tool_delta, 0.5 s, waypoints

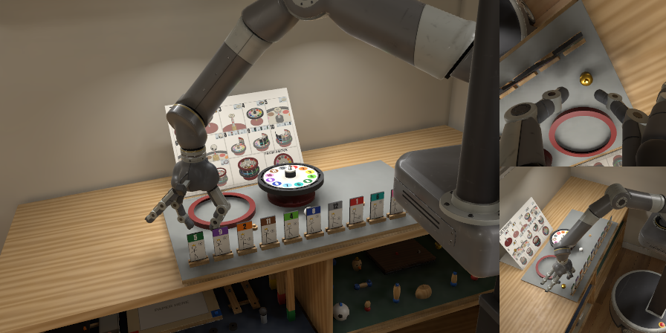R -165 577 993, -3 100 1, -95 -3 30, 43, tips 0 -36 176, 30 125 157, 0 30 178, -30 124 157. Base. Camera 1414, -3 40 92, 100 7 0

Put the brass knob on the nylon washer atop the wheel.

R513508503499499499496t500504500i500500500m500500500r500501499 B500500500
